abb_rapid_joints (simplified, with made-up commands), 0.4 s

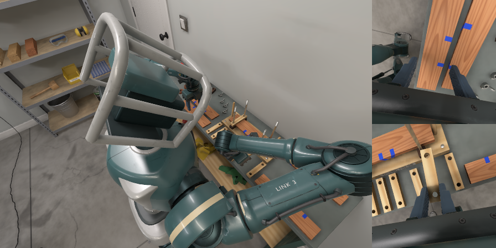R joints 112 20 -116 139 -115 80 128, 342 -79 87, 49 -5 -87, -10 -99 0, 21. L joints 102 74 -107 124 -90 84 140, 359 309 74, 0 0 -100, 100 1 0, 63. Torso joints 405. Base. Camera 6 -294 750, 27 59 -76, 84 -53 -11
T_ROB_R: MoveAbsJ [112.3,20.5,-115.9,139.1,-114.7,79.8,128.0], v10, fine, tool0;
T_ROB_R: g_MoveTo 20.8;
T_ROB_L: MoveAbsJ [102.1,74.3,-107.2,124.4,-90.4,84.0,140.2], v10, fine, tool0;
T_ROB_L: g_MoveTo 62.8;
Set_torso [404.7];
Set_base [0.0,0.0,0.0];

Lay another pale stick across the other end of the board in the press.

T_ROB_R: MoveAbsJ [122.9,25.8,-105.3,138.0,-97.3,81.1,117.2], v300, fine, tool0;
T_ROB_R: g_MoveTo 0.3;
T_ROB_L: MoveAbsJ [102.2,74.3,-107.1,124.5,-90.3,84.1,140.2], v10, fine, tool0;
Set_torso [403.8];
